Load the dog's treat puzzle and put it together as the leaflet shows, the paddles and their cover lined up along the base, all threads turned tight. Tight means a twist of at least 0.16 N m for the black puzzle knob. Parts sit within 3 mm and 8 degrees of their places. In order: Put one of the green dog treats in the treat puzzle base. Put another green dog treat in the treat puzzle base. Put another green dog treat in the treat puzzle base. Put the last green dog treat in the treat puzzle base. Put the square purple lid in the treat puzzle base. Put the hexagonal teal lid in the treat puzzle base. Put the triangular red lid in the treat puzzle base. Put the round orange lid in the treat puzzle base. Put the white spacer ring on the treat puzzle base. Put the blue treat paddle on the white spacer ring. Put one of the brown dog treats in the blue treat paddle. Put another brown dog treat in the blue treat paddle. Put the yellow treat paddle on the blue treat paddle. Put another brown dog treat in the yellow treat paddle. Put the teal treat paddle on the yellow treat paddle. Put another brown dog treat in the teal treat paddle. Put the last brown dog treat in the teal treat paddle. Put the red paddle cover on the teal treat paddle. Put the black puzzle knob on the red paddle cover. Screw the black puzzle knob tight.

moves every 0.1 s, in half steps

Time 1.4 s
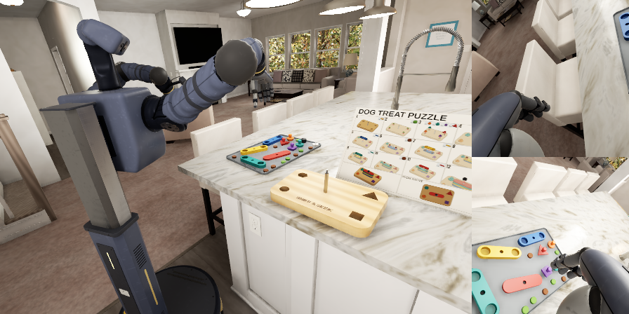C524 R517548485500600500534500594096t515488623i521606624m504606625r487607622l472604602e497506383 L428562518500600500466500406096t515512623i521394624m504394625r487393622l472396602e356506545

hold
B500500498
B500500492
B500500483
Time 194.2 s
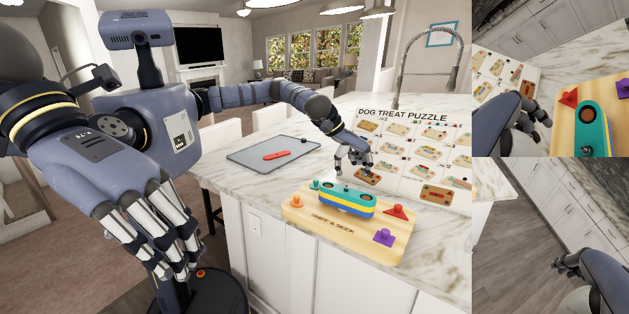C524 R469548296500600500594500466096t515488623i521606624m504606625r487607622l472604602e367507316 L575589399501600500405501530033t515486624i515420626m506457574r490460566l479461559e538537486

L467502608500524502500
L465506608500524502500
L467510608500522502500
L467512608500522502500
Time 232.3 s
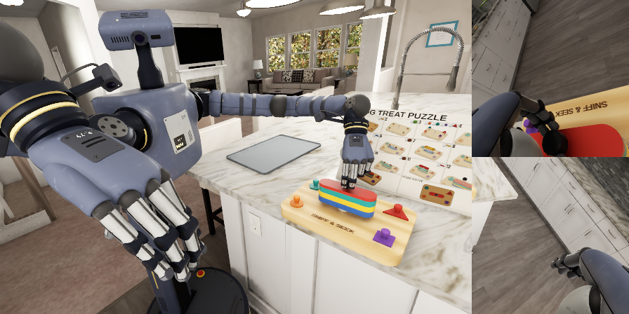C524 R469548295500600500594500466096t515488623i521606624m504606625r487607622l472604602e367507316 L570593391500600500534500594030t516476624i523431625m506430625r490459558l478459553e538553477

Li500498500m500498500
L500500500t500501500r500500502l501502503
L500500498500490500500t500501500i500498500r500499504
L500500500500464500500m500499500r500499505l500501502
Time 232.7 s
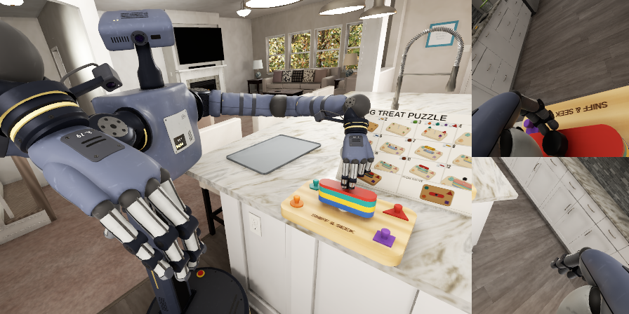C524 R469548296500600500594500466096t515488623i521606624m504606625r487607622l472604602e367507316 L570593391500600500532500595034t515477624i523429625m506428625r490459560l478461555e538553478

L500500502500440500500t500501500r500500504l500500502
L500500502500426500500r500500502
L498498502500420500500r500500502e497478546
L498498500500418500500r500500502l501500502
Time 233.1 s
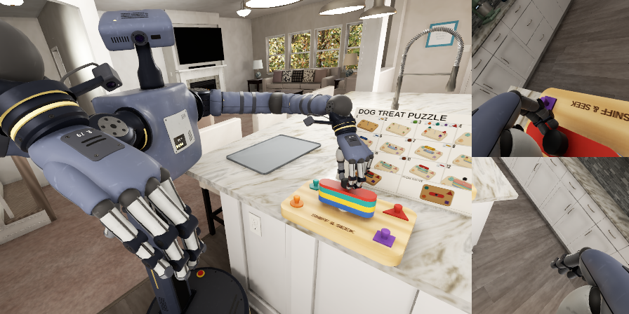C524 R469548296500600500594500466096t515488623i521606624m504606625r487607622l472604602e367507316 L570593391500600501481500598035t515478624i523428625m506428625r490459564l478461557e537550488

L498500498500416500500e499488512
L498500498498414500500
L500500498498410500500r500501501l500500502
L502500500500406500500l500500501
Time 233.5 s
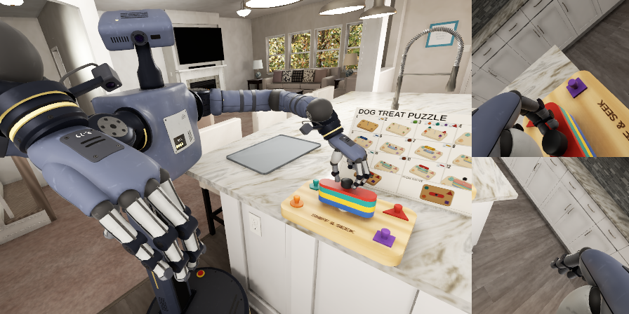C524 R469548296500600500594500466096t515488623i521606624m504606625r487607622l472604602e367507316 L570593391500600500426500567035t515478624i523428625m506428625r490459565l479461559e538548487

L500500498500400500500e506490434
L500500498500394500500
L500500498502392500500
L500500500502392502500e493500397
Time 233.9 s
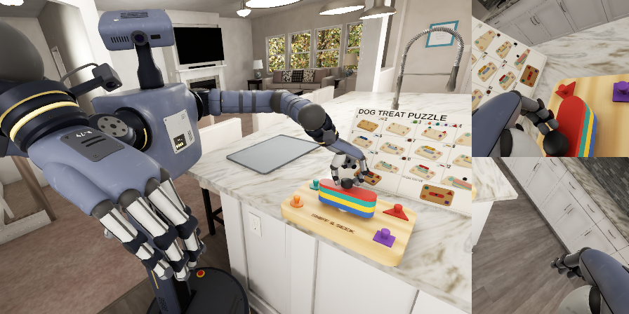C524 R469548296500600500594500466096t515488623i521606624m504606625r487607622l472604602e367507316 L570593391500600499400500497035t515478624i524428625m506428625r490460566l479461559e538548471

L500500500502392502500e487486397
L498502500502394502500t500497500i500504500m500504500e483462397
Re500500500 L498502500504394502500t500496500m500505500e473448398
L500496502502396500500i500504500m500505500e467460402
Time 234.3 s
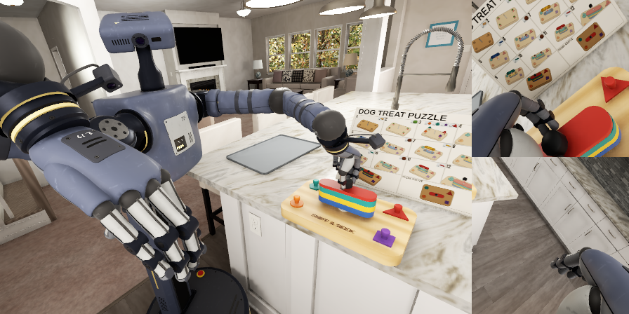C524 R469548296500600500594500466096t515488623i521606624m504606625r487607622l472604602e367507316 L570594391500600500432499426031t515476624i524430625m506431625r490460566l479461559e534541450

L500494500502410500500t500497500i500504500m500504500
L500500502500436500500i500501499m500501499e472496436
L500502502500488500500t501491498i500503499m500504498r500500497l500500498
L500500500500540500500t501484496i499506498m500507497l501500497
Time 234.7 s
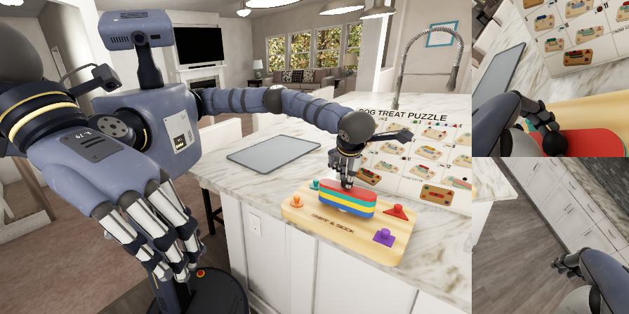C524 R469548295500600500594500466096t515488623i521606624m504606625r487607622l472604602e367507316 L571593390500600500470500405027t515475624i524432625m506432625r490460565l479461559e529538439

L500498502500578500500r500500497e527470570
L500498502500598500500t501485496i499508498m500508497r500500497l501499497
L500498502500606500500r500500497
L500498502500606500500l500500498e522474596
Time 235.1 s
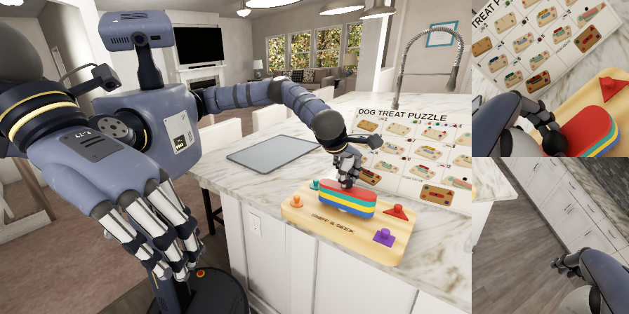C524 R468548295500600500594500466096t515488623i521606624m504606625r487607622l472604602e367507316 L570594390500600500417500445025t516473624i524433625m506433625r490460561l479460555e535533455

L500498502500606500500r500500497l500500498
L500498502500606500500
L500498502500606502500e506496597
L500498502498606502500t499485496m499508498r500499498l500499498
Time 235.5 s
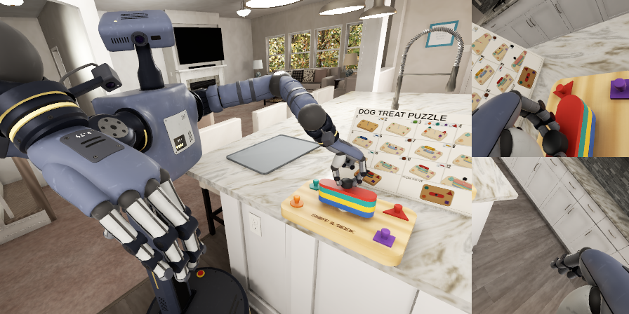C524 R469548296500600500594500466096t515488623i521606624m504606625r487607622l472604602e367507316 L570594391500600501402500521025t516473624i524433625m507433625r490460559l479460553e538530475

L500498500498598500500
L500498502498590500500e496510556
L500498502498582500500r499499499l500499499
L500498500498576500500
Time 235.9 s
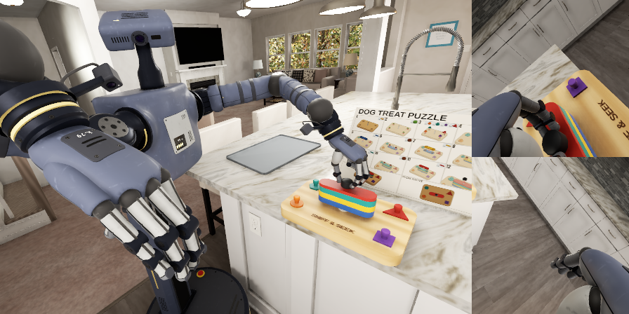C524 R469548296500600500594500466096t515488623i521606624m504606625r487607622l472604602e367507316 L570593391500600501438500578024t516473624i524433625m506433625r490459557l478459552e537533488

L500498500498574502500
L502498500500574502500r500499499
Re498500500 L502498500500576500500e503564482
L500498500498576500500t500488497i499507499m500507498e502578468
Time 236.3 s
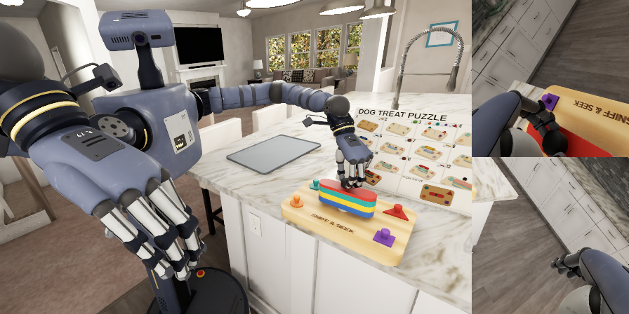C524 R469548296500600500594500466096t515488623i521606624m504606625r487607622l472604602e367507316 L570593391500600501489499599025t516473624i524433625m506433625r490458556l478458551e538542487

L500498500498572500500t500495499i500503500m500503499
L500498500500566500500t500501500i500499500m500499500r500501500
L500498500500544500500t500502500i500498500m500498500
Lt499503500i500497500m500497500
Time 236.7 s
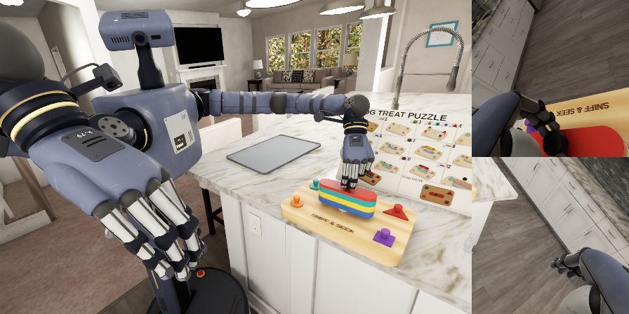C524 R469548295500600500594500466096t515488623i521606624m504606625r487607622l472604602e367507316 L570593391500600499533501594028t516475624i524432625m506432625r490458556l478458551e538550478

L498500502i500496500m500496500
Li500499500
Lt500501500r500500501l500500501
L502500500502478500500t500501500i500499500m500499500r500501502l500501504
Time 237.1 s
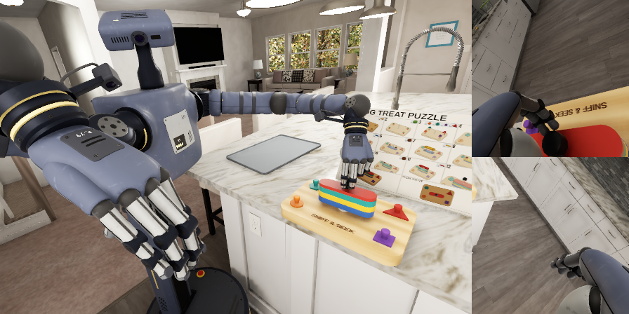C524 R469548296500600500594500466096t515488623i521606624m504606625r487607622l472604602e367507316 L570593391500600500534501594033t515477624i524430625m506428625r490459556l478458551e538550478

L500500500502452500500t500502500r500501506l500501503
L500500502500434498500m501499500r500501504l501502505
L500498502498424498500r500500503l500500503
L498498502498420500500r500500502l500500503
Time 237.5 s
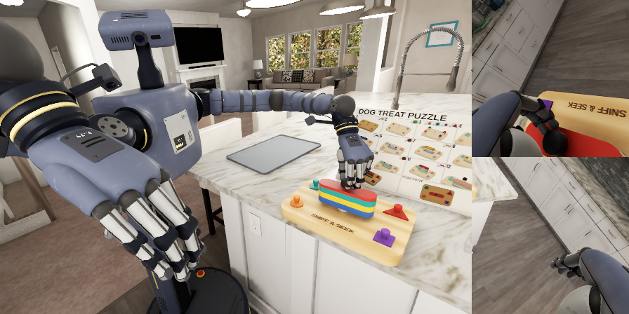C524 R469548296500600500594500466096t515488623i521606624m504606625r487607622l472604602e367507316 L571593391501600501490500599036t515479624i524428625m506427625r490460561l478460556e538547487

L498500498500420502500r500500502l500500502
L498500498500422500500r500500502
L500500498500418500500r500500502
L500500500500412500500r500500502l501500501
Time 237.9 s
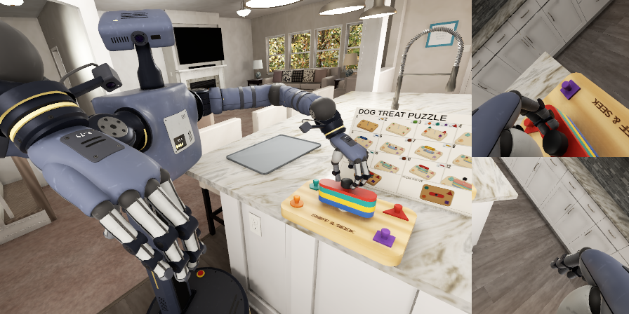C524 R469548295500600500594500466096t515488623i521606624m504606625r487607622l472604602e367507316 L570593391500600501435500576036t515479624i524428625m507427625r490460564l478460558e538542489

L500500500500406500500r500500502
L500498498500400500500
L500500498500396500500r500500501l500501501
L500500498502394500500e498498406
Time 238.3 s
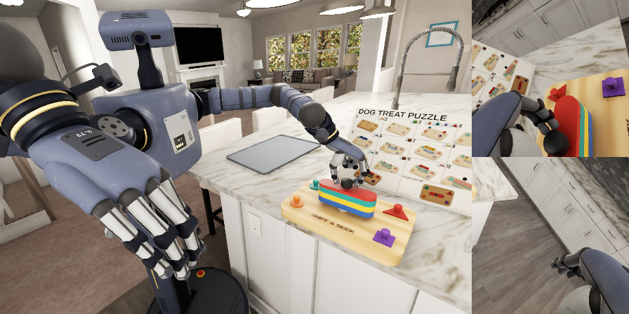C524 R469548296500600500594500466096t515488623i521606624m504606625r487607622l472604602e367507316 L570593391500600499401500514036t515479624i524428625m507427625r490460566l479460559e539542476

L500500498502394500500
L500500500502392500500e485504397
Re500500500 L498504500502392502500t500495500i500504500m500505500e477484396
L498502500502394502500e469460398
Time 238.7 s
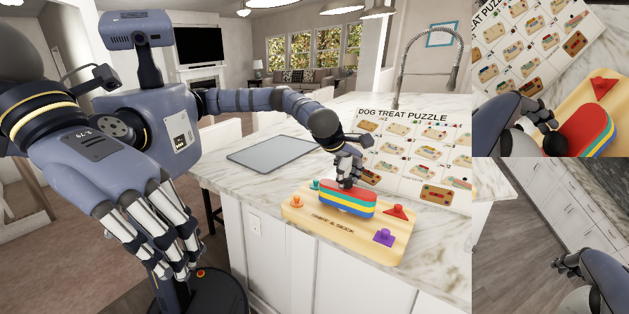C524 R469548296500600500594500466096t515488623i521606624m504606625r487607622l472604602e367507316 L571594391500600499421499439035t515478624i524429625m507428625r490460566l479461560e536541455

L498498500502398500500i500504500m500505500e465472399
L500496500502414500500t499500500i500499500m500501500
L500498502500446500500t500495499i500501500m500502499r500500499l500500499
L498502502500500500500t501489498i499504499m499506498r500500497l501500497
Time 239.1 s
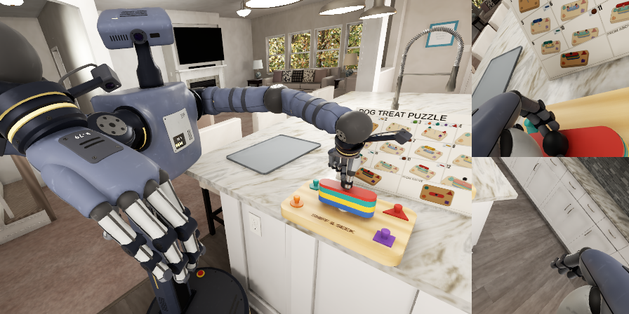C524 R468548295500600500594500466096t515488623i521606624m504606625r487607622l472604602e367506316 L570593390501600500471500404029t515475624i524431625m507431626r490460566l479461560e529539438

L500500502500550500500t502487497i499506499m499507498e517472541
L502500502500582500500t501489498i499506499r500500497
L500500504500598502500t501488497i499507499m500507498r500500497l501500497
L500500502500606502500t500486496m500507497
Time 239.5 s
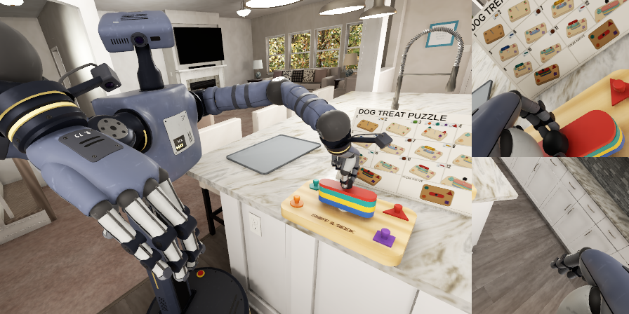C524 R468548295500600500594500466096t515488623i521606624m504606625r487607622l472604602e367508316 L570593391500600500426500432025t516473624i523433625m506433625r490460562l479461556e534533451

L500500502500608500500t500484496i499508498m500508497r500500497
L500500502500606500500r500500497l500500498
L500500500500606500500l500500498e510492597
L500500500500606500500t499484496r500499498
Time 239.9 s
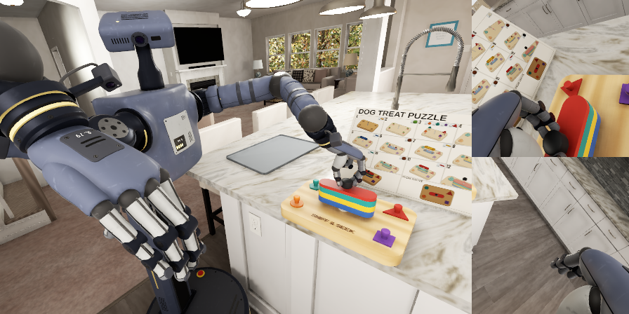C524 R469548296500600500594500466096t515488623i521606624m504606625r487607622l472604602e367507316 L570593391500600501400500506024t516473624i523433625m505434625r491460559l479461553e538531472

L500500502498604500500r500499498l500499498
L500500502498598502500
L500500500500590502500e497510548
L500500500498584500500t499486496r499499499l500499499
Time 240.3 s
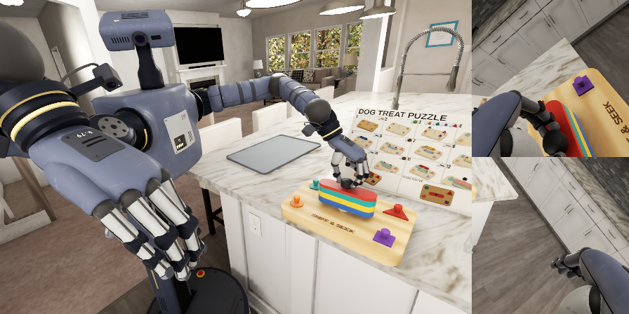C524 R469548296500600500594500466096t515488623i521606624m504606625r487607622l472604602e367507316 L570593391500600501430499571024t516473624i523433625m505433625r491460557l479460552e538533486

L500498500498578500500
L500498500498574500500
L500500500498572500500m501508497r500498499l500499500
L500498500500574500500e504560476
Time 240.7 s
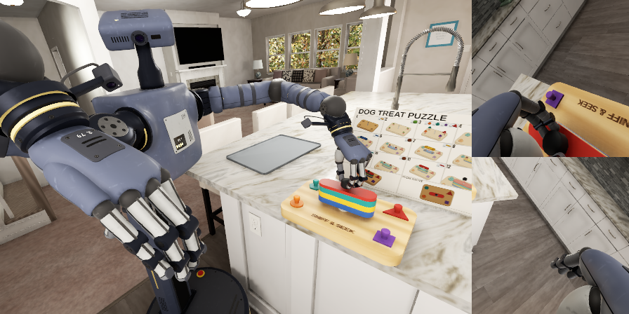C524 R469548296500600500594500466096t515488623i521606624m504606625r487607622l472604602e367507316 L570593391500600500479500598025t515473624i523433625m506433625r490458556l478459551e538539488

L500498500500576500500t500490497i500505498m500506498r500499500e503568460
L500500500500572500500t500497500i500502500m499502500r500501500
L500498500500560500500t500501500i500499500m499499500l500501500
L498498500500536500500t500502500i499497500m500498500r500501500
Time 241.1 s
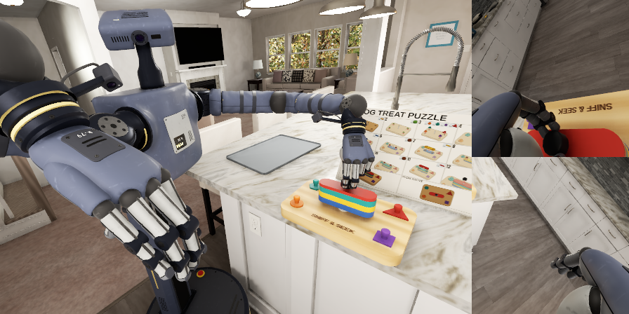C524 R469548296500600500594500466096t515488623i521606624m504606625r487607622l472604602e367507316 L570593391500600500530500596027t515474625i524432625m505433626r490458556l478458551e538549479

Lt500503500i499496500m500496500
Lt500503500i500496500m500496500
hold
L502500500500494500500t500502500r500501502l501500501
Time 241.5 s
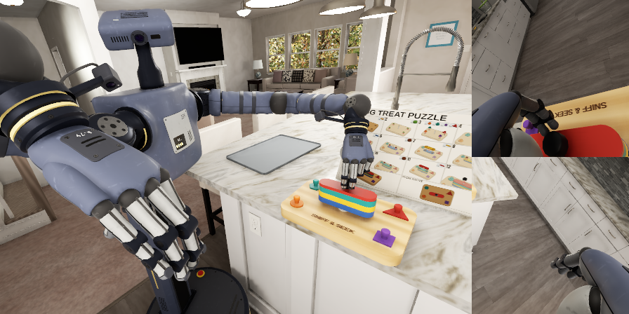C524 R469548296500600500594500466096t515488623i521606624m504606625r487607622l472604602e367507316 L570593391500600500535500594034t515478625i523428625m505428625r490459556l478459551e538549477

L500500500500470500500m501499500r500501506l501501503
L500502502500446500500r500501505
L500500504500430498500l500501506e499480552
L500498502500422500500r500500502
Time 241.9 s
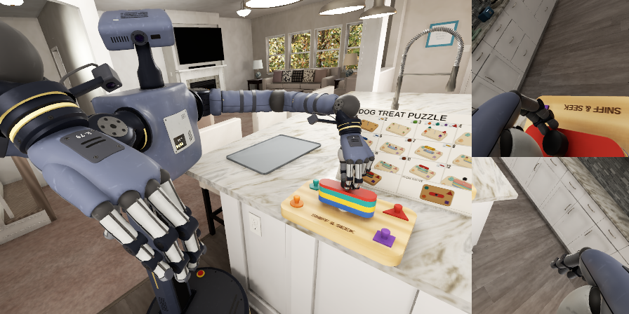C524 R469548296500600500594500466096t515488623i521606624m504606625r487607622l472604602e367507316 L570594391500600501500499600036t515479625i523428625m506428625r490460561l479460555e538548485

L498498500498420500500r500500502
L498500498498422500500r500500502
L498500498500422500500r500500502l501500502
L500500498500418500500r500500502
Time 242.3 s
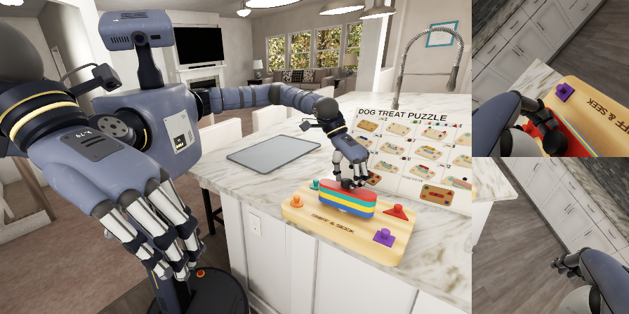C524 R469548296500600500594500466096t515488623i521606624m504606625r487607622l472604602e367507316 L570593391500600500445500583036t515479625i523428625m506428625r490460564l478461558e538542489

L500498500500412500500r500500502
L500500500500406500500r500500502
L500500498500400500500
L502500498500396500500
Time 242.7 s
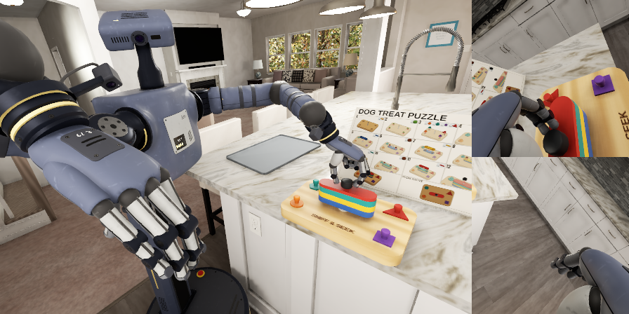C524 R469548296500600500594500466096t515488623i521606624m504606625r487607622l472604602e367507316 L570593391500600499404500529036t515479625i523428625m506428625r490460566l479461560e539540479

L502500498502394500500e496500406
L500500500502394502500
L498500500502394502500e485508397
Re498502500 L496504500502394502500t500494500i500505500m500505500e477494396
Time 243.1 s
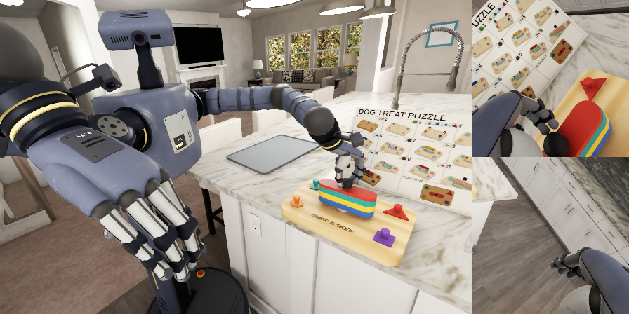C524 R469548296500600500594500466096t515488623i521606624m504606625r487607622l472604602e367507316 L571593391500600499412500453036t515479625i523428625m506428625r490460566l479461560e537541459

L496502500502394502500e469472396
L498498500502404500500m500505500e464472409
Re500502500 L500496500502420500500t500499500i500500499m500501500
Lt501493498i500502499m500503498r500500499l500500499
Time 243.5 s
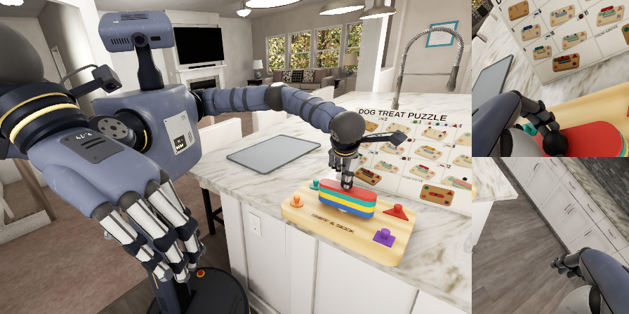C524 R468548295500600500594500466096t515488623i521606624m504606625r487607622l472604602e367508316 L570593390500600500464500407028t514475625i524432625m506432626r490460566l479461560e530537440

L500500502500516500500t502486496i499506498m500506497r500500497l500500497
L500502504500562500500t502484495i499508498m500508496
L500500504500590500500m500507498r500500497
L502500502500602500500t501485496i499508499m500507498r500500497l501499498
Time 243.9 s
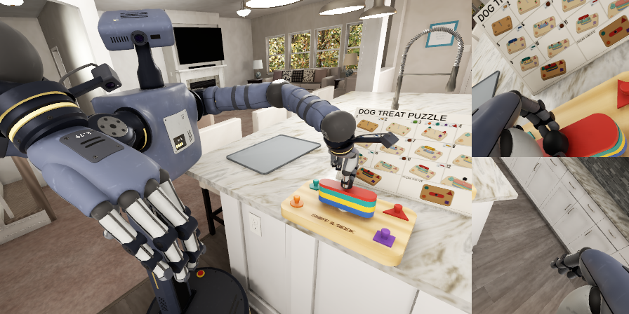C524 R468548295500600500594500466096t515488623i521606624m504606625r487607622l472604602e367507316 L570593390500600500434500425025t516473624i524433624m506433624r490460563l479461557e533535449

L500500502500604500500t500485496r500500497l501499498
L500500502500604502500r500500497l501499498
L500500502500606502500i499507498r500500497l500500498
L500500502500606500500e507498599
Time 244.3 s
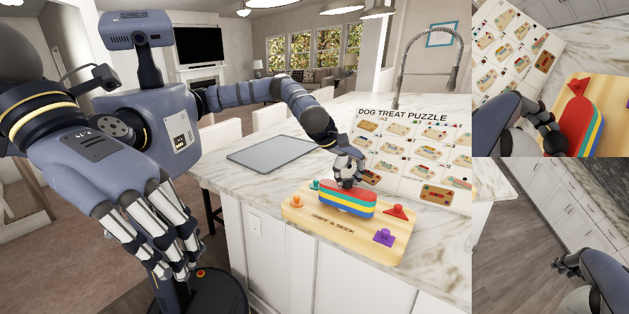C524 R469548296500600500594500466096t515488623i521606624m504606625r487607622l472604602e367507316 L570593391500600500400500493025t516473624i523433625m506433625r491460560l479460554e538533469

L500500502498606500500r500499497l500500498
L500500502498602500500e499508578
L500500500498596500500
L500500500500590500500t499485496r499499499l500499498
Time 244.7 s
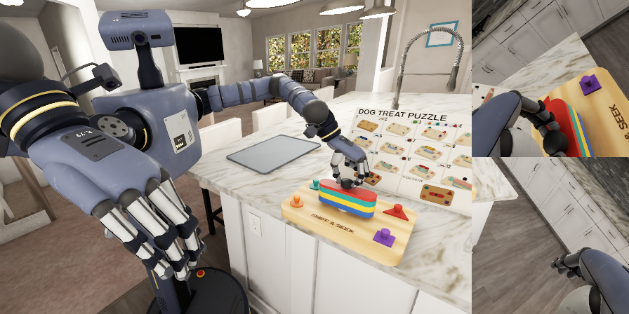C524 R469548296500600500594500466096t515488623i521606624m504606625r487607622l472604602e367507316 L570593391500600501422500563025t516473624i523433625m506433625r491459557l479460553e538534485

L500500500500584500500
L500500500498578500500
L500498502498576502500r500498499
L500498500498576502500
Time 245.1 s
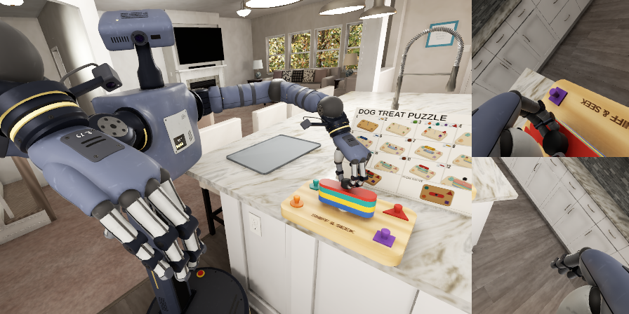C524 R469548296500600500594500466096t515488623i521606624m504606625r487607622l472604602e367507316 L570593391500600501471500596025t515472624i523433625m506432625r490458556l478459551e538539489

L500498500500578500500t500486496e502562468
L500498500500574500500t500493498i500503499m500503499r500501500
L500500500500568500500t501500500i500499500m500499500
L500500500498550498500t500501500i500498500m500498500
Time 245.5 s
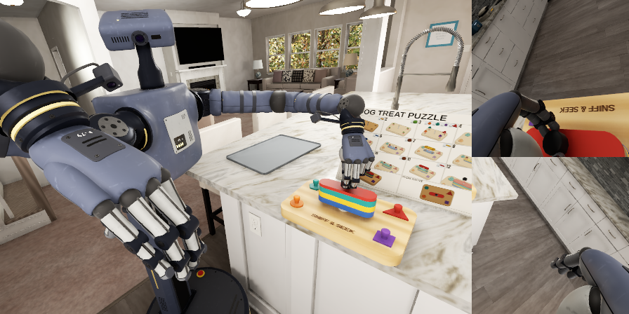C524 R469548296500600500594500466096t515488623i521606624m504606625r487607622l472604602e367507316 L570593391500600500525500597026t515473624i524432625m506432625r490458556l478459551e538549480

L498498500t500502500i500497500m500497500
L498500500500504500500t499502500i500497500m500496500
L500500502t499502500i500499500m500497500
hold
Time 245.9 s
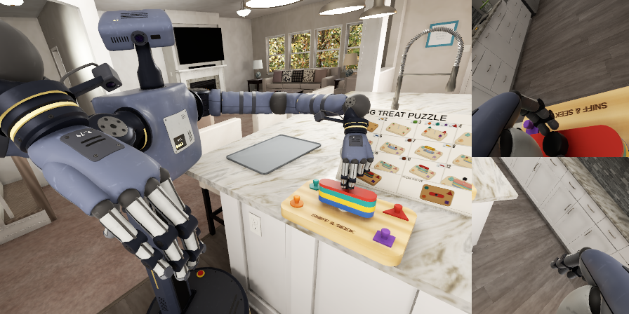C524 R469548296500600500594500466096t515488623i521606624m504606625r487607622l472604602e367507316 L570593391500600499535501594032t515476624i524429625m506428625r490458556l478459551e538550478

L502500500502484500500t500502500i500500501r500501502l500501501
L500500500502458500500i500499500r500501504l500501503
L500500502500436500500l501503504
L500498502498424500500t500501500i500499500r500501506l501501506
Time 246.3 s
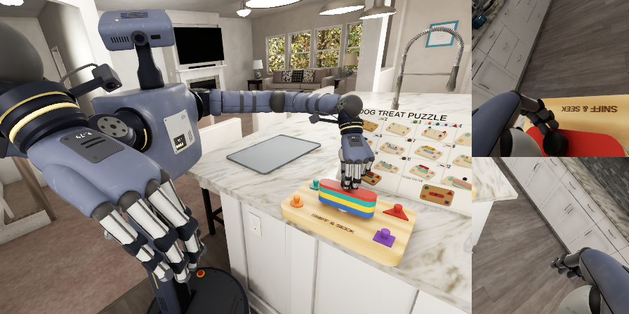C524 R469548295500600500594500466096t515488623i521606624m504606625r487607622l472604602e367507316 L570593391500600501507499600034t515478624i524429625m506428625r490459559l478460553e538549484

L500498500498418500500l500500504
L498500498500418500500r500500504l500500503
L498500498500420500500r500500502l500500502
L498500498500418500500r500500502
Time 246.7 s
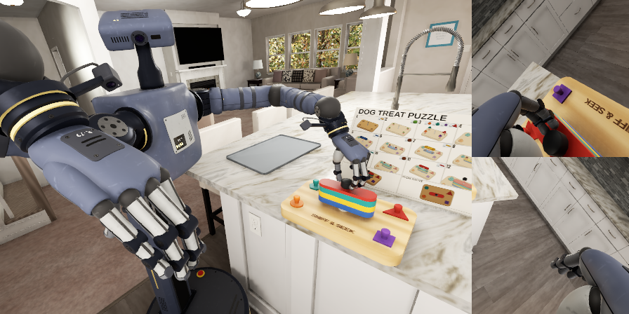C524 R469548296500600500594500466096t515488623i521606624m504606625r487607622l472604602e367507316 L570593391500600500449500586035t515478624i524428625m506428625r490460564l479461558e538543489

L500500500500414500500l500500502
L500500500500408500500
L500498498500402500500
L500498498500398500500
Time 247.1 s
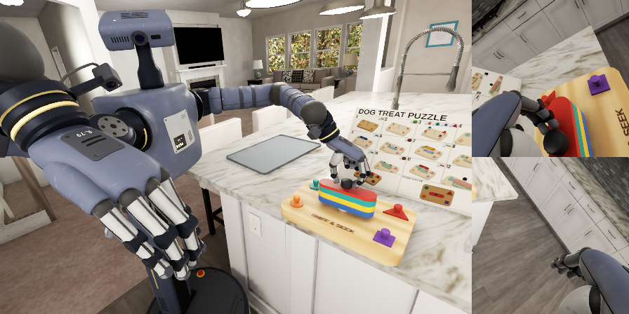C524 R469548296500600500594500466096t515488623i521606624m504606625r487607622l472604602e367507316 L570593391500600499406500535035t515478624i524428625m506428625r490460566l478461560e538541481

L500500498502396500500
L500502498502396500500e495500401
L500502500502396500500
Re500500500 L500500502502396502500t500495500i500505500m500505500e481492398
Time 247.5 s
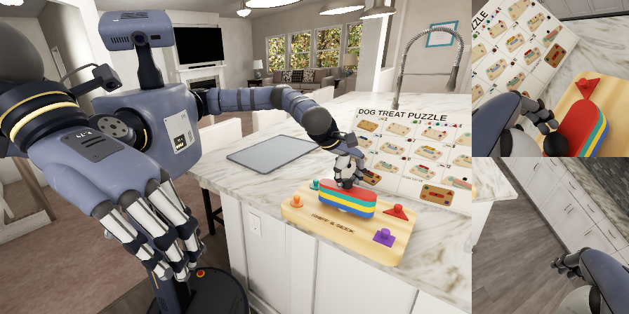C524 R469548296500600500594500466096t515488623i521606624m504606625r487607622l472604602e367507316 L571593391501600499408500460035t515478624i524428625m506428625r490460566l478461560e537542461

Re498500500 L496502500502396502500e473468398
L498500500502400500500i500505500e467464400
L500498500502414500500t501500500i500501500m500499500
L500498500500446500500t501494499i500503499m500502499l501500499
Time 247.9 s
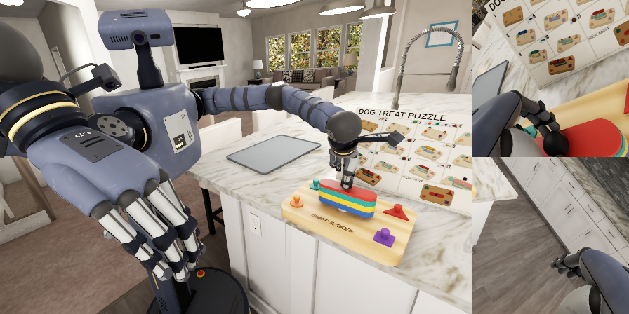C524 R468548295500600500594500466096t515488623i521606624m504606625r487607622l472604602e367507316 L570593391501600500458500409028t514476624i524432626m506432625r490460566l478461560e531538442

L500500502500500502500t502488497i499505498m500505498r500500497l501500497
L500500502500548502500t501487497i499506498e517482539
L500500504500582500500t501489498i499506499m500506499r500500497
L500498504500598500500r500500497l501500497e528470586
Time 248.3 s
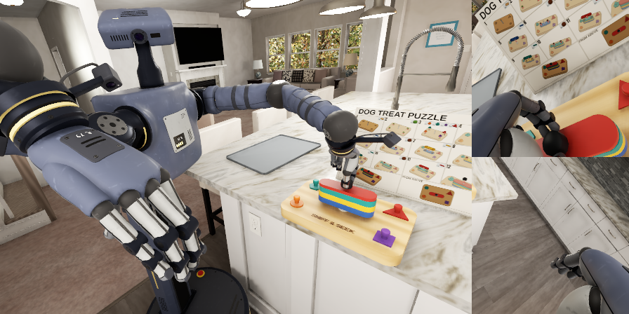C524 R469548295500600500594500466096t515488623i521606624m504606625r487607622l472604602e367506316 L570593390500600500436500423025t516474624i524433625m506433625r490460563l479461557e533535448

L500500502500604500500t500488497i499506499r500500497
L500500502500604500500t499486496i499507498m500506498
L500500502500604500500t499484496i499508498r500500497l500500498
L500500502500604500500l500500498
